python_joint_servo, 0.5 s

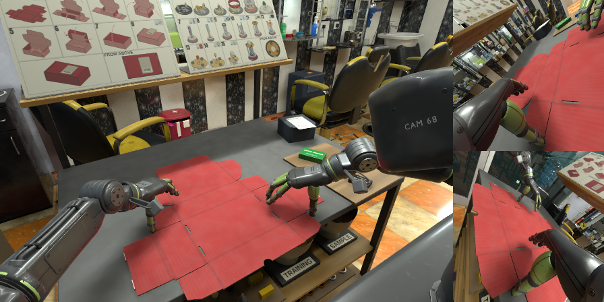R joints 63 71 -58 132 79 -49 11, 407 -152 886, 16 20 -97, 62 74 26, 96, tips 16 -14 122, 21 106 124, 4 106 125, -13 107 122, -28 104 102. L joints 89 52 -88 93 100 -39 -14, 571 148 888, 18 -21 -96, -61 74 -28, 96, tips 14 14 122, 21 -106 124, 4 -106 125, -13 -107 122, -28 -104 102. Torso joints 285. Base. Camera 11 252 1366, 77 -41 -49, -49 -87 -3
right.servo_j([1.091, 1.234, -1.012, 2.297, 1.379, -0.847, 0.187])
right.gripper.move(0.096)
right.move_thumb(0.016, -0.014, 0.122)
right.move_index(0.021, 0.106, 0.124)
right.move_middle(0.004, 0.106, 0.125)
right.move_ring(-0.013, 0.107, 0.122)
right.move_little(-0.028, 0.104, 0.102)
left.servo_j([1.554, 0.902, -1.534, 1.631, 1.749, -0.684, -0.237])
left.gripper.move(0.096)
left.move_thumb(0.014, 0.014, 0.122)
left.move_index(0.021, -0.106, 0.124)
left.move_middle(0.004, -0.106, 0.125)
left.move_ring(-0.013, -0.107, 0.122)
left.move_little(-0.028, -0.104, 0.102)
torso.move(0.285)
base.move(0.000, 0.000, 0.000)

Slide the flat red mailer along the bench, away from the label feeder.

right.servo_j([1.036, 1.433, -0.963, 2.303, 1.751, -0.767, -0.218])
right.move_thumb(0.016, -0.012, 0.123)
left.servo_j([1.639, 0.832, -1.551, 1.685, 1.644, -0.757, -0.022])
left.gripper.move(0.092)
left.move_thumb(0.015, 0.007, 0.124)
left.move_index(0.021, -0.101, 0.125)
left.move_middle(0.004, -0.100, 0.125)
left.move_ring(-0.012, -0.101, 0.122)
left.move_little(-0.028, -0.101, 0.104)
base.move(0.000, 0.000, -0.001)
